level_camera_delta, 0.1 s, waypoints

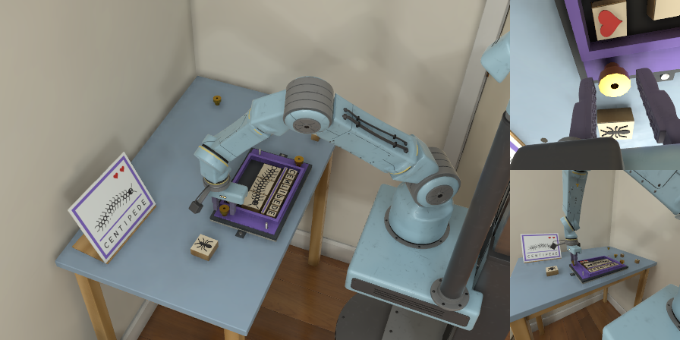R -97 1282 1112, 0 100 1, 94 0 -34, 36. Base. Camera 1331, 0 72 70, 100 0 0

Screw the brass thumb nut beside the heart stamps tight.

R500500490500423499500 B500500500
